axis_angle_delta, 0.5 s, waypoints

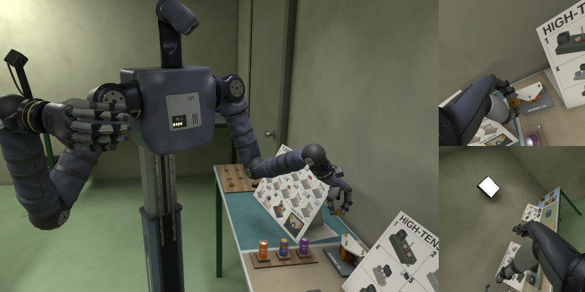R 423 -316 601, 32 95 -4, 95 -32 -1, 96, tips 15 -12 123, 21 106 124, 4 106 125, -13 107 122, -28 104 102. L 499 348 193, 6 -9 -99, -36 -93 6, 20, tips 15 -28 125, 24 -64 125, 6 -63 125, -10 -43 56, -22 -42 51. Base. Camera 939 -495 711, -75 58 -32, 62 79 0

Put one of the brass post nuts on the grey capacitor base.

right position: 0.0 0.1 0.1
left position: 2.8 2.8 -2.9; rotation: 0.14 0.08 0.99 26.7; gripper: 0.5; thumb: 0.1 -1.5 -0.4; index: -0.1 0.5 -0.1; middle: 0.0 0.7 -0.3; ring: 0.0 0.1 0.0; little: 0.1 0.1 0.0
base: 0.0 0.0 0.0
